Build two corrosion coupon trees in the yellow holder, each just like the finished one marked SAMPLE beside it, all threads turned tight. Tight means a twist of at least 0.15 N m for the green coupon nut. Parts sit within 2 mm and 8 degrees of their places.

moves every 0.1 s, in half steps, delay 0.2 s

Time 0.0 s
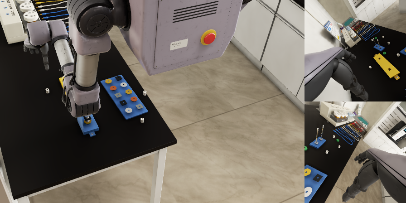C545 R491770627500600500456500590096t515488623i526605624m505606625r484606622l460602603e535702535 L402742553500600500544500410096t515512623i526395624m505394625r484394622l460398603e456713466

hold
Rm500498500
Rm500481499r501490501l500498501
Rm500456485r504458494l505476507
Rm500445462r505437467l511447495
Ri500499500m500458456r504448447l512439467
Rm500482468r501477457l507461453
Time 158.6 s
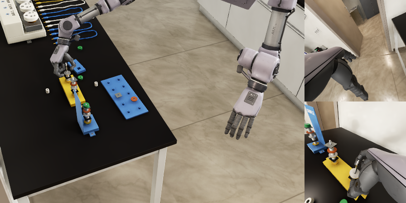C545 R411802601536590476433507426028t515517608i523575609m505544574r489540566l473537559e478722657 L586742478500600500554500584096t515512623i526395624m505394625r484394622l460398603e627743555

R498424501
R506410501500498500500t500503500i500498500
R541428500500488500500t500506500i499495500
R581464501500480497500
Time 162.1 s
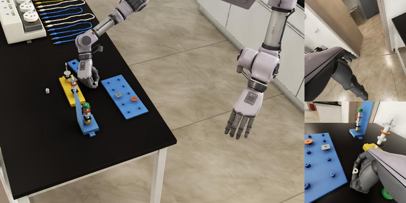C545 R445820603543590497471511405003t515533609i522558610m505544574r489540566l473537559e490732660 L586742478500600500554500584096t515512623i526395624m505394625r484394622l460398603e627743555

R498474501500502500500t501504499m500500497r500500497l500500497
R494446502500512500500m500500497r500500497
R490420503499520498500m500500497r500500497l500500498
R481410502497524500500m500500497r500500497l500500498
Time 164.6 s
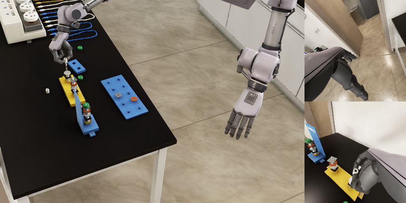C545 R412785601533590473427506432003t515533608i522557609m505544564r488542558l473539552e478716674 L586742478500600500554500584096t515512623i526395624m505394625r484394622l460398603e627743555

R500520500
R500528500
R500542500
R500552500
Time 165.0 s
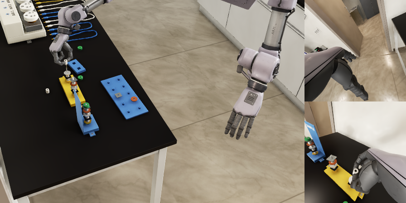C545 R411789601533590473427506432003t515533608i522557609m505544564r488542558l473539552e479718671 L586742478500600500554500584096t515512623i526395624m505394625r484394622l460398603e627743555

R500546500
R500532500t501503499i500497499r500501500
R500520500500500500500t500501500i500499500r500501500
R500512500t500499500i500501500r500499500
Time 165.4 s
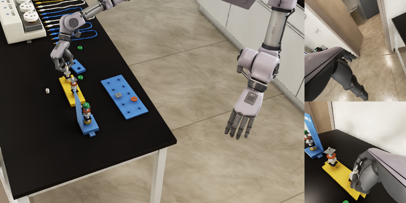C545 R412798601534590472427506432003t515533608i522557609m505544564r488542558l473539552e480722664 L587742478500600500554500584096t515512623i526395624m505394625r484394622l460398603e627743555

Rr500499500
Rt500499500
Rt500499500i500501500
Rt500496500i500503500
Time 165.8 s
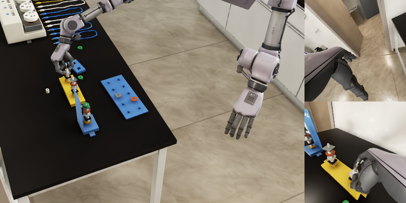C545 R411800601534590472427506432005t515532608i522558609m505544564r488541558l473539552e480723662 L586742478500600500554500584096t515512623i526395624m505394625r484394622l460398603e627743555

Rt500493501i501508500m500499503r500500502l500499502
Rt501494500m500500506r500499505l500499504
Rt501498500m500499507r500499506l500499505
R500496500i500502500m500500506r500499505l500499504
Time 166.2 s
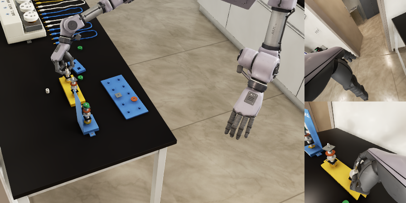C545 R412800601534590472427506432012t515527609i522564609m505544566r488541559l473538553e480723662 L586742478500600500554500584096t515512623i526395624m505394625r484394622l460398603e627743555

R498476501m500500504r500500504l500500503
R498452501l500500502
R498430501
R506422498t500498500i500502500m500500501
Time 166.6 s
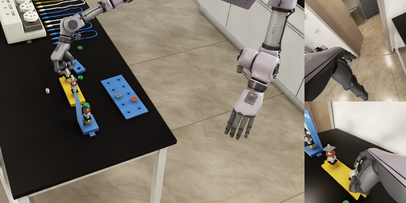C545 R411797601533590472427506432014t516526608i523567609m505544573r489540565l473538558e480721667 L587742478500600500554500584096t515512623i526395624m505394625r484394622l460398603e627743555

R540448488500502500500t500495500i501505500
R575482478499504498500t500492501i501508500
R595508472499506498500t500493501
R596514469499506498500t500496500
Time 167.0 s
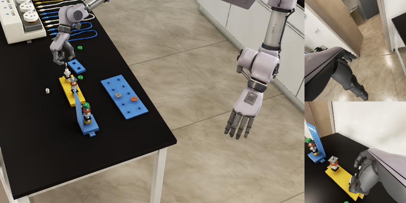C545 R417784600533591473426506433019t516523608i523570609m505544574r489540566l473538559e481716680 L586742478500600500554500584096t515512623i526395624m505394625r484394622l460398603e627743555

R594516470499504498500
R591520473499504498500
R591522473499506498500
R593522471500506500500
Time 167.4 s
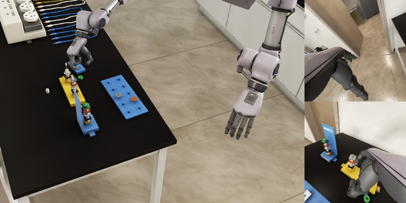C545 R437787593532590471424506436027t516518608i523575609m505544574r489540566l473538559e493723685 L586742478500600500554500584096t515512623i526395624m505394625r484394622l460398603e627743555

R593524471500504500500
R593526471500504500500
R591528473500506500500
R593530471499506498500
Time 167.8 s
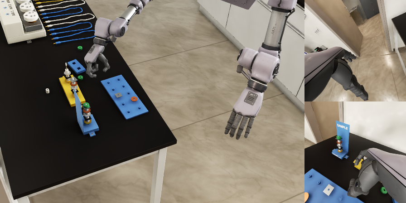C545 R460793586530590470421506439027t516518608i523575609m505544574r489540566l473538559e512735682 L586742478500600500554500584096t515512623i526395624m505394625r484394622l460398603e627743555

R591532473499504498500
R587534474500504500500
R585540475500504500500
R581544476502504499500
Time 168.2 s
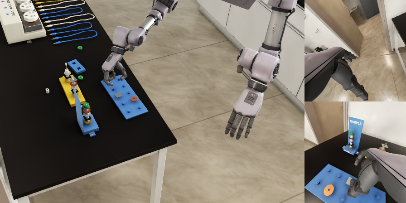C545 R477799581530590468419506442027t516518608i523575609m505544574r489540566l473538559e537743673 L586742478500600500554500584096t515512623i526395624m505394625r484394622l460398603e627743555

R562546481502504499500
R538542487500504500500
R515532496
R503520500
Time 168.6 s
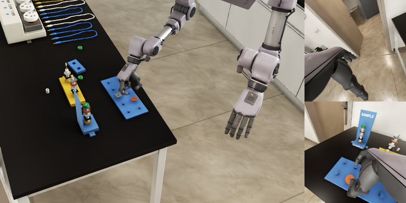C545 R493808576529590468417507445027t516518608i523575609m505544574r489540566l473538559e553744664 L587742478500600500554500584096t515512623i526395624m505394625r484394622l460398603e627743555

R498510501
hold
R500500500
hold
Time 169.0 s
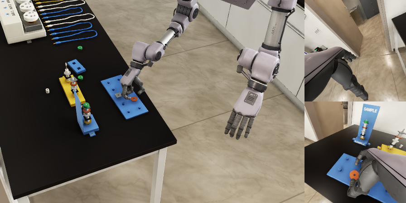C545 R494812576528590467416507445027t516518608i523575609m505544574r489540566l473538559e553745663 L586742478500600500554500584096t515512623i526395624m505394625r484394622l460398603e627743555

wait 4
R500510500
R500520500t500503500i500498500
R500522500t500507500i500495500
R500518500t500506500i499492500
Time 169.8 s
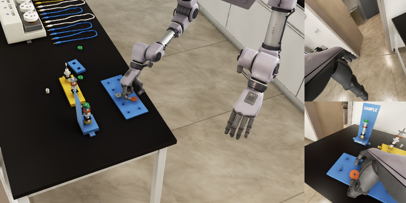C545 R494814576529590467416507445026t516518608i523575609m505544574r489540566l473538559e553745663 L586742478500600500554500584096t515512623i526395624m505394625r484394622l460398603e627743555

R498510501i500495500
Ri500495500
Ri500497500
Rt500501500
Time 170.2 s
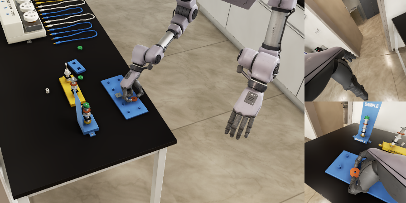C545 R493817576529590467416507445017t516524608i523568609m505544574r489540566l473538559e552745662 L586742478500600500554500584096t515512623i526395624m505394625r484394622l460398603e627743555

Rt500503500
Rt500500499i500499500
Rt500502499i500496499m500500498r500500498l500500499
Rm500500497r500500497l500500497
R502498499m500500497
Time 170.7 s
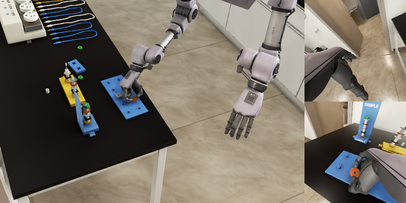C545 R493816576528590467416507445015t516525608i523566610m505544574r489540566l473538559e552745662 L586742478500600500554500584096t515512623i526395624m505394625r484394622l460398603e627743555

R502490499t500503499m500500497r500500497
R496476501m500500497r500500497l500501498
R472456510m500500497
R444440517t500502499r500501499
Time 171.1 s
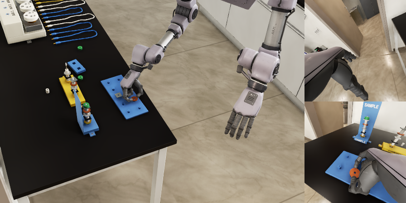C545 R494815576528590467416507446015t516525608i523565610m505544570r489540562l473538556e552745663 L586742478500600500554500584096t515512623i526395624m505394625r484394622l460398603e627743555

R425440522
R418450526
R413458526
R411462526
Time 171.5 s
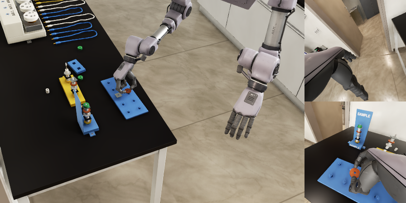C545 R481803580528590467416507446014t515525608i523565610m505544568r488541560l473539555e537743672 L586742478500600500554500584096t515512623i526395624m505394625r484394622l460398603e627743555

R409464527
R407466529
R407468529
R407468529
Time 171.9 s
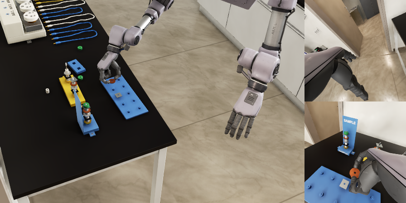C545 R462795586529590467416507445014t515525608i523565610m505544568r488541560l473539555e515736681 L586742478500600500554500584096t515512623i526395624m505394625r484394622l460398603e627743555

R407470529
R407472529
R407474529
R406476530
